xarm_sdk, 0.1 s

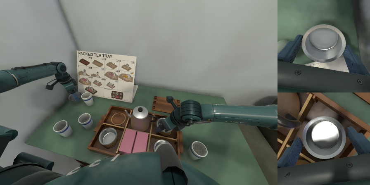R 395 -50 55, 24 24 -94, 71 -70 0, 92. L 472 549 47, 0 0 -100, 54 84 0, 83. Base. Camera 110 20 528, 71 17 -69, 24 -97 0
right.set_servo_cartesian([395.3, -50.4, 54.9, -179.9, -19.8, 45.6])
right.set_gripper_position(714)
left.set_servo_cartesian([472.2, 549.2, 47.0, -179.9, 0.2, 147.0])
left.set_gripper_position(641)
base.move(0.0, 0.0, 0.0)

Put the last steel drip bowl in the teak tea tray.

right.set_servo_cartesian([395.3, -50.5, 56.9, -179.8, -19.9, 45.6])
right.set_gripper_position(753)
left.set_servo_cartesian([472.2, 549.2, 49.0, -180.0, 0.3, 146.9])
left.set_gripper_position(603)
base.move(0.1, 0.0, 0.0)
